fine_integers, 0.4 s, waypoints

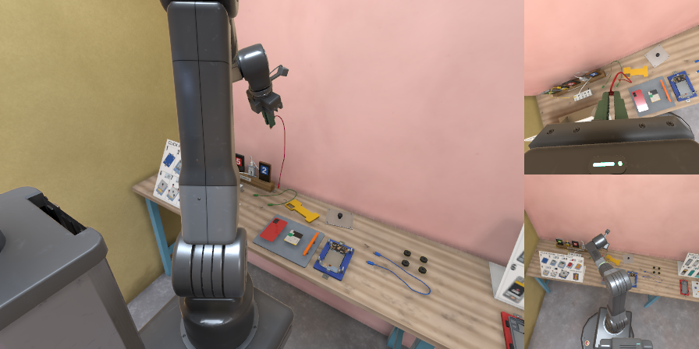R 562 186 409, 46 2 -89, -26 -95 -16, 8. Base. Camera -160 -235 711, 72 45 -52, 54 -84 2
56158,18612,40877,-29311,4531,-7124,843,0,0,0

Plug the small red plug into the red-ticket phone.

53882,25657,38977,-29734,1738,-8498,38,-19,-66,0
